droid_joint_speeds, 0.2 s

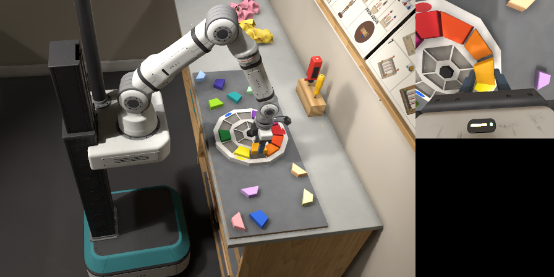R joints 12 39 115 0 26 -8, 524 -101 81, 0 0 -100, -7 -100 0, 44. Torso joints 524. Base. Camera 26 -1119 1311, 18 65 -74, 98 -20 6

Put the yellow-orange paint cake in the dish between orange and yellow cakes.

[0.02, 0.03, -0.01, -0.06, -0.01, -0.07, 0.69, 0.000, 0.000, 0.000, 0.00]
